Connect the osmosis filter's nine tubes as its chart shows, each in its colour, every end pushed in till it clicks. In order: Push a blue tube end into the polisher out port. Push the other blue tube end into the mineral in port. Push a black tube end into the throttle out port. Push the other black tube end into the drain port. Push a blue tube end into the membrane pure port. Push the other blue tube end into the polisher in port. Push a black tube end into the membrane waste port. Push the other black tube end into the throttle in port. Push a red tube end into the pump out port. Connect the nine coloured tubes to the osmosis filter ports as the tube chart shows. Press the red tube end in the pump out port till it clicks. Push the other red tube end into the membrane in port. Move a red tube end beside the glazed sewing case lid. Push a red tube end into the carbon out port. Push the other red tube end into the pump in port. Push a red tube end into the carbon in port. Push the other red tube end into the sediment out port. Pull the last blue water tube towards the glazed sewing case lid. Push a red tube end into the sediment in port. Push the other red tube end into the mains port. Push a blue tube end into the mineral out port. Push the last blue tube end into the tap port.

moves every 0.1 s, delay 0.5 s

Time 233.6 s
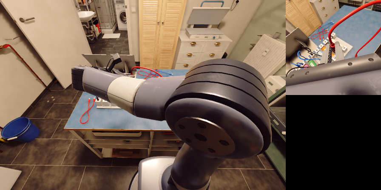C548 R489587356553550569579500439012e525531270

hold
hold
hold
hold
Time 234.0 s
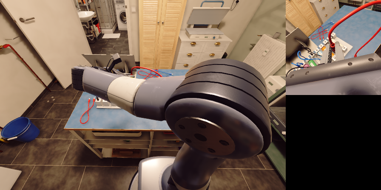C548 R489587356553550569579500439012e525531270

R501504500
R501511500
R502521500
R502529500
R502538500
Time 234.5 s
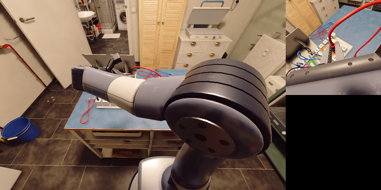C548 R489587356553550569579500439012e525531270

R502543500500499500500
R501545500
R500544500
R500544501
